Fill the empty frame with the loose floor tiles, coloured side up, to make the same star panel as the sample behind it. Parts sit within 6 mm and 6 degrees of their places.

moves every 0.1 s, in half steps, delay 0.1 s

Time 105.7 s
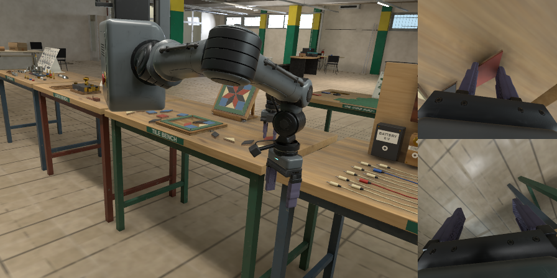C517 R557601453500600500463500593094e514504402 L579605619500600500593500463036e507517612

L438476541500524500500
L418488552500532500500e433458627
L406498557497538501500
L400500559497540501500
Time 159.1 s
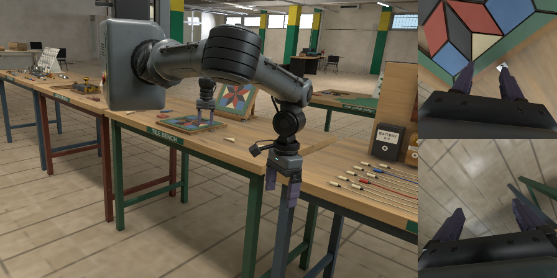C517 R557601453500600500463500593094e514504402 L504603648500600500600500492050e440508672

L588500409500518500500
L588500409500518500500e612490448
L588500409500516500500e607494441
L587500411501516498500e599498434
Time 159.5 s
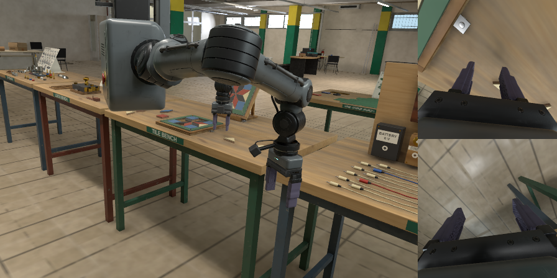C517 R557601453500600500463500593094e514504402 L524603628499600500598501478050e465507663

L585500410500518500500e595502425
L587500411500518500500e586500420
L588500409499518497500
L582502415501516498500
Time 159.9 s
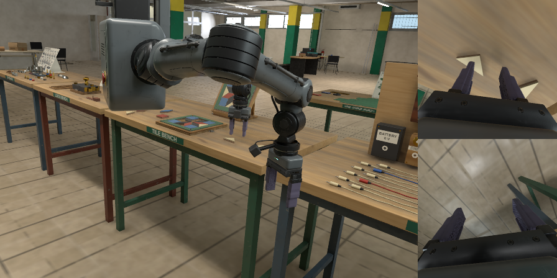C517 R557601453500600500463500593094e514504402 L543603609499600500594501466050e487507646

L571506427500514500500
L556510442500512500500
L539514460500508500500
L522510478501504498500
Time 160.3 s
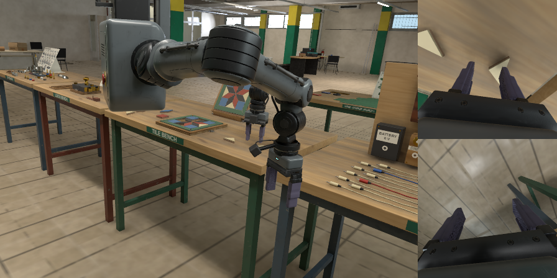C517 R558601453500600500463500593094e514504402 L559604592499600500590501456050e500509628

L508506493
L502502501
hold
hold
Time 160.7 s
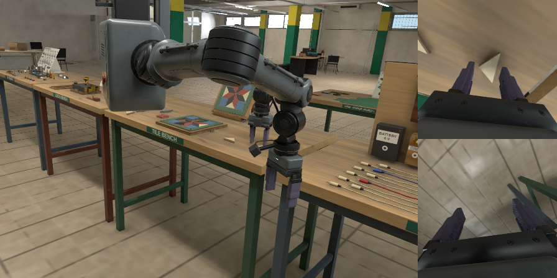C517 R557601453500600500463500593094e514504402 L562606589500600501589501454050e502510623

L499506497498500499500
L499514497
L500518500
L500514500
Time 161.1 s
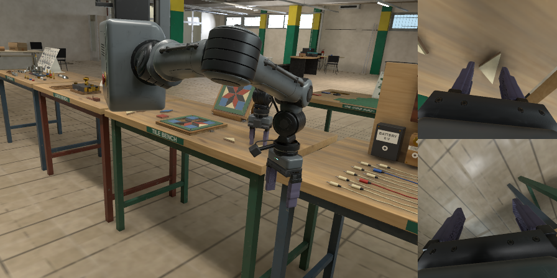C517 R557601453500600500463500593094e514504402 L561608589500600500589500454050e502511624

L500508500
hold
hold
hold
L500500500500500500460
L500500500500500500460
L500500500500500500460
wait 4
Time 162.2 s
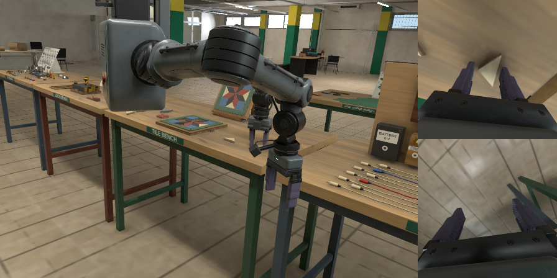C517 R557601453500600500463500593094e514504402 L562609589500600500589500454050e502512624

hold
L500500500500500500460
hold
L500488500
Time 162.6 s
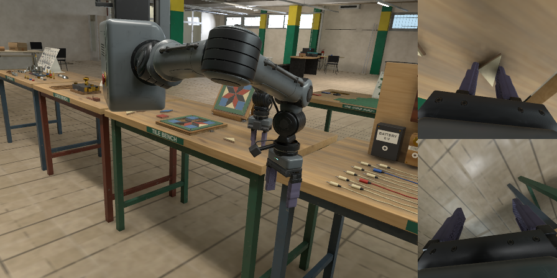C517 R557601453500600500463500593094e514504402 L562609589500600500589500454035e502512624

L500466500
L492456514500496500500
L477462537500486500500e477472540
L458478566499476502500e464468560
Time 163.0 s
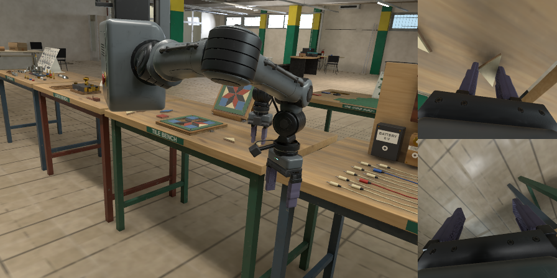C517 R558601453500600500463500593094e514504402 L561603590500600500589500455035e501509626

L442490591499468502500e446470580
L432498604500462500500e434488589
L430502608500462500500e425500589
L431500606500462500500e421498579
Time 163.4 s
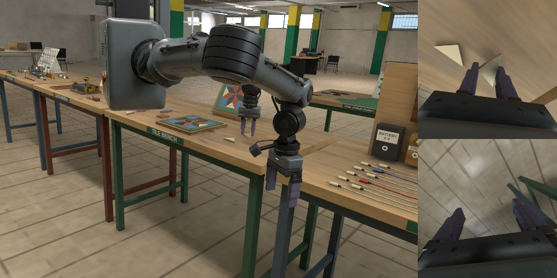C517 R558601453500600500463500593094e514504402 L549601608500600500597500477035e490504642

L431500606500460500500
L431500606499460502500
L430500608501462503500
L430500608502462501500
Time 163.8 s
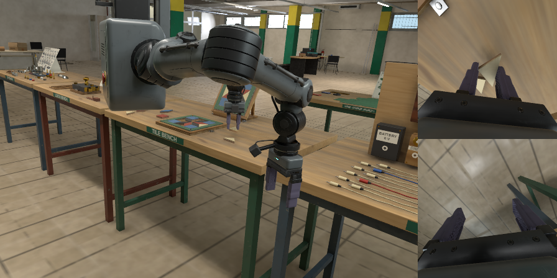C517 R557601453500600500463500593094e514504402 L534601632500600499600500507035e471504659

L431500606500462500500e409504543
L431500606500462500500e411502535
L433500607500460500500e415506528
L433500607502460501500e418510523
